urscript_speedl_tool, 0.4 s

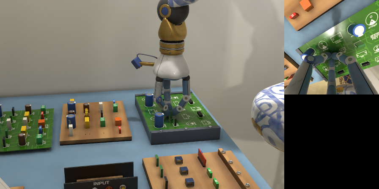R 73 406 892, 0 100 -4, 76 3 65, 3, tips 0 -10 146, 7 4 146, -9 5 146. Base. Camera 455, 0 38 93, 100 -1 0

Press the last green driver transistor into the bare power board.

speedl(in_tool([0.010, -0.022, -0.059, 0.00, 0.00, -0.09]), a=5)
rq_move(236)
set_thumb([0.000, -0.015, 0.001])
set_index([0.015, 0.010, 0.001])
set_middle([-0.012, 0.009, 0.001])
set_base([0.000, 0.000, 0.000])
